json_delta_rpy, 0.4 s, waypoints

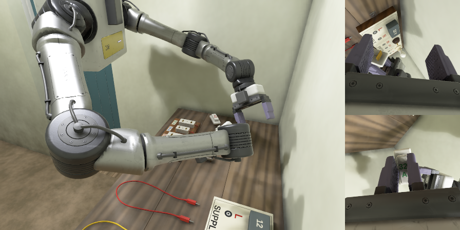R 529 -250 188, 11 83 -55, -68 46 56, 17. L 606 -191 231, 30 -61 -73, 69 -39 61, 86. Base. Camera 422 -806 570, -12 87 -48, 99 13 -1

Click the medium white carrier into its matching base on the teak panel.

{"right": {"position": {"x": -33.2, "y": 69.1, "z": 26.3}, "rotation": {"roll": -17.7, "pitch": -19.2, "yaw": 15.9}, "grip": 0.00}, "left": {"position": {"x": 31.6, "y": 2.6, "z": 51.4}, "rotation": {"roll": 16.9, "pitch": -8.6, "yaw": 3.4}}, "base": {"forward": 0.0, "left": 0.1, "turn_left": 0.0}}
